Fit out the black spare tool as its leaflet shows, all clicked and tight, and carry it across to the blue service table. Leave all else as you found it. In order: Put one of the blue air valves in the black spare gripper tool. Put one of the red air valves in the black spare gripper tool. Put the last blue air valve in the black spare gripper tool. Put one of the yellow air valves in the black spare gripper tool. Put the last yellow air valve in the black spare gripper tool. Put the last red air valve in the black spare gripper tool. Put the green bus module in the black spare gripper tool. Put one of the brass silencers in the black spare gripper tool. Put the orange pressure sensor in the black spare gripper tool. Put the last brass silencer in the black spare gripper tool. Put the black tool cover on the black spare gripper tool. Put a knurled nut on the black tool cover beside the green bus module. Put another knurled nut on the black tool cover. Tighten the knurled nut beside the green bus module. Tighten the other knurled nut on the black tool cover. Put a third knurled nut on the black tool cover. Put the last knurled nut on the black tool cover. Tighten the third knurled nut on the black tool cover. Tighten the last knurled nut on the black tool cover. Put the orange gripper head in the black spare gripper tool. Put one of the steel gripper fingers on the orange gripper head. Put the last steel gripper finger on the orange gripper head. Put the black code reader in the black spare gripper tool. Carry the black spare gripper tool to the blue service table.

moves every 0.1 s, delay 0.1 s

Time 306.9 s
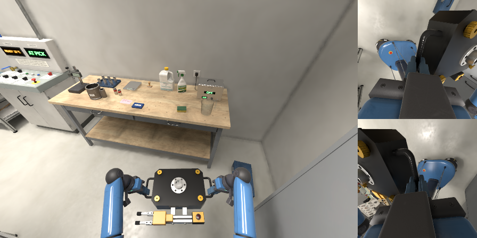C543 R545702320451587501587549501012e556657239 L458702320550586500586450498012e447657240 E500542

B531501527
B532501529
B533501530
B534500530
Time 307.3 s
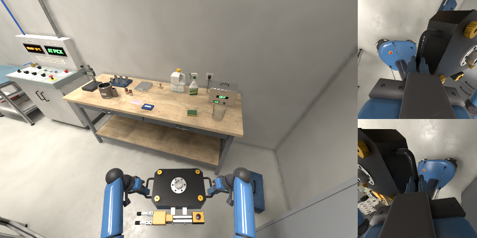C543 R545702320451587501587549501012e556657238 L458702320550586500586450498012e447657240 E500542

B536501531
B536501532
B536501532
B537501533
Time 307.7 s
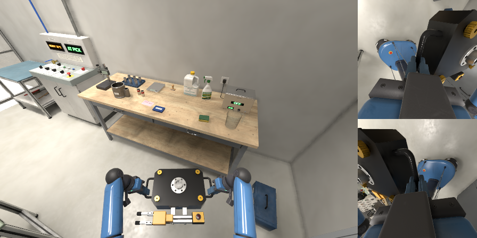C543 R545702320451587501587549501012e556657238 L458702320550586500586450498012e447657240 E500542

B539501534
B539501534
B539501535
B540501535
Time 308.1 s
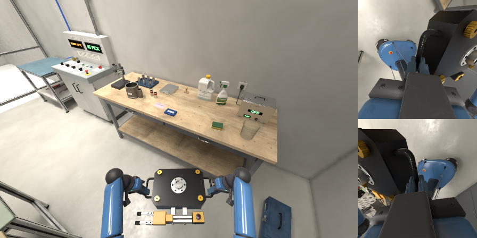C543 R545702320451587501587549501012e556657238 L458702320550586500586450498012e447657240 E500542

B541501536
B541502536
B541502536
B542501537
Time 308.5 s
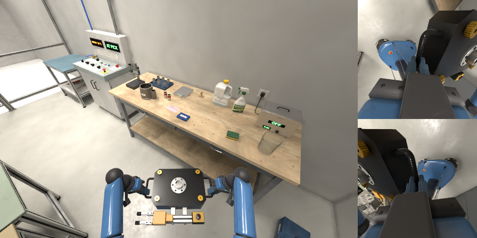C543 R545702320451587501587549501012e556657238 L458702320550586500586450498012e447657240 E500542

B542501537
B542502537
B542502537
B542501537
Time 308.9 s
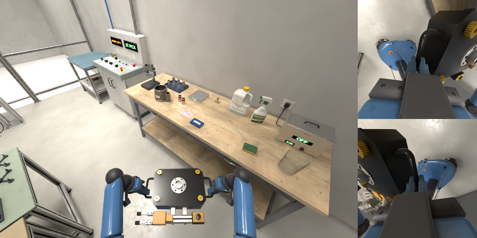C543 R545702320451587501587549501012e556657238 L458702320550586500586450498012e447657240 E500542

B542501537
B542501538
B542501537
B542502537
